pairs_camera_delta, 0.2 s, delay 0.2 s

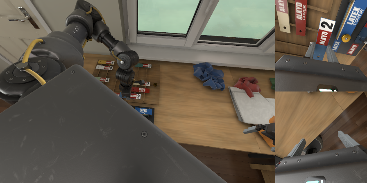R 574 227 520, 0 50 87, 77 56 -32, 110. L -59 24 721, 0 50 87, -12 86 -49, 37. Head 40 60. Camera 1458, 0 -50 -87

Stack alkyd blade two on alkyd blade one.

R: position x=+0 y=+0 z=+0 | L: position x=+35 y=+89 z=-51 rotation rx=-0.2 ry=-0.1 rz=+0.0 grip=-9 | head pan=-0.1 tilt=-0.1
